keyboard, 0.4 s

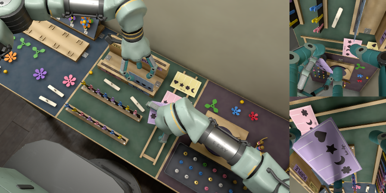R 90 763 208, -6 97 24, -94 2 -33, 122, tips 0 -73 147, 56 32 148, -60 35 146. L 4 693 350, 14 95 -28, -7 29 95, 47, tips 0 31 147, 28 -16 147, -27 -15 147. Base. Camera 897, 3 93 36, 100 -3 0

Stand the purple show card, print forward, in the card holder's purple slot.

R> a14 r19 w17 i10 q12 j1 x15 L> a2 r30 s13 k8 q14
